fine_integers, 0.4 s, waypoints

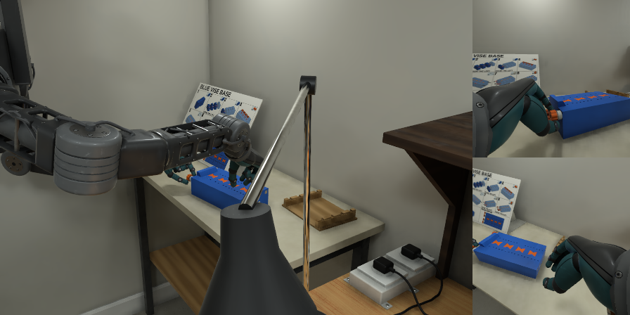R 609 -185 144, -14 35 -93, 93 36 0, 20, tips 15 29 124, 24 64 125, 6 64 125, -10 40 66. L 531 101 53, 63 -42 -66, -78 -36 -51, 11, tips 15 -28 124, 15 -63 125, 6 -45 63, -11 -43 55. Base. Camera 271 -1178 595, 29 89 -34, 95 -31 0
60879,-18479,14391,-15846,-23156,-3079,2043,1504,2893,12401,2370,6437,12487,642,6434,12485,-1016,4025,6581,53098,10119,5281,-21946,17410,-12691,1148,1472,-2777,12418,1511,-6339,12545,629,-4511,6272,-1075,-4274,5547,0,0,0

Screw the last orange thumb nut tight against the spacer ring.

60934,-18409,14427,-15845,-23156,-3090,2071,1512,2885,12404,2374,6443,12489,641,6449,12491,-1015,4025,6591,53439,10336,5283,-28259,18222,-10146,1509,1468,-2601,12418,1505,-6694,12542,629,-4410,6771,-1076,-4075,5946,5,3,-1
